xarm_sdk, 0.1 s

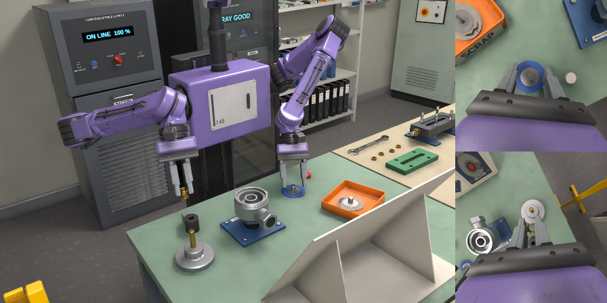R 491 -379 177, 46 -15 -88, -30 -95 0, 19. L 451 2 34, 44 -28 -85, -54 -84 0, 52. Camera 1247 -690 666, -78 45 -44, 53 85 -7
right.set_servo_cartesian([490.6, -379.4, 176.9, 179.9, -28.8, -17.4])
right.set_gripper_position(176)
left.set_servo_cartesian([450.8, 2.3, 33.5, -179.7, -31.7, -32.8])
left.set_gripper_position(468)

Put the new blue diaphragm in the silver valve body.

right.set_servo_cartesian([490.2, -379.2, 177.2, 179.9, -28.9, -17.4])
right.set_gripper_position(0)
left.set_servo_cartesian([450.0, 1.8, 27.7, -179.7, -31.8, -32.8])
